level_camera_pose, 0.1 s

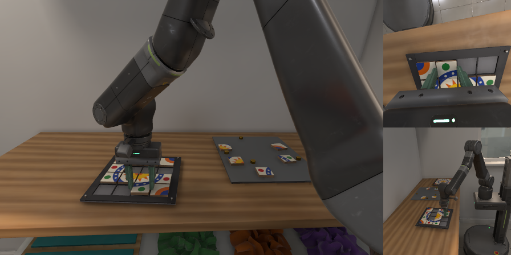R -129 350 493, 0 100 0, -100 0 1, 47. Base. Camera 387, 1 34 94, 100 -3 0
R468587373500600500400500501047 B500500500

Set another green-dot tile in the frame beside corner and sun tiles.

R467588373500600500400500501038
